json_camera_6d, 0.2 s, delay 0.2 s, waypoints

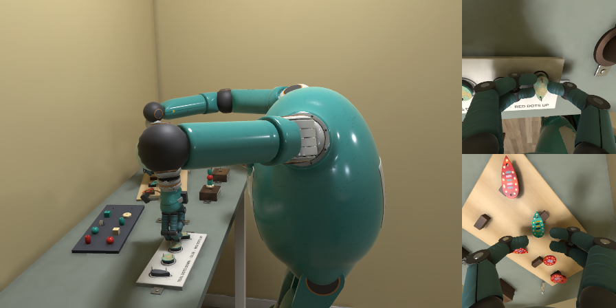R -267 80 1549, 0 96 29, -80 -18 57, 29, tips 0 -24 129, 12 23 131, -12 23 130. L -145 221 1164, 8 93 37, 19 -38 91, 15, tips 0 20 130, 12 -11 131, -12 -13 131. Base. Camera 577, -1 -95 -30
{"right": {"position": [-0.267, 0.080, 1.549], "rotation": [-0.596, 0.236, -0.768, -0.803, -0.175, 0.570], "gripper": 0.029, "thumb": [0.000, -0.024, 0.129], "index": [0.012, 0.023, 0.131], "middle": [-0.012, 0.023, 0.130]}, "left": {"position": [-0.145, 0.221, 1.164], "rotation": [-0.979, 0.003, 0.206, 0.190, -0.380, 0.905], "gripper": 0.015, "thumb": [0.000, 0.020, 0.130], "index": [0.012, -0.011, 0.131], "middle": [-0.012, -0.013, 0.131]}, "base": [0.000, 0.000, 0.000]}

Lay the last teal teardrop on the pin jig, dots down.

{"right": {"position": [-0.267, 0.095, 1.554], "rotation": [-0.593, 0.233, -0.771, -0.805, -0.167, 0.569], "gripper": 0.030, "thumb": [0.000, -0.024, 0.130], "index": [0.012, 0.024, 0.130], "middle": [-0.012, 0.023, 0.131]}, "left": {"position": [-0.145, 0.220, 1.164], "rotation": [-0.978, 0.006, 0.210, 0.192, -0.376, 0.906], "gripper": 0.001, "thumb": [0.000, 0.018, 0.128], "index": [0.012, -0.008, 0.129], "middle": [-0.012, -0.011, 0.130]}, "base": [0.000, 0.000, 0.000]}
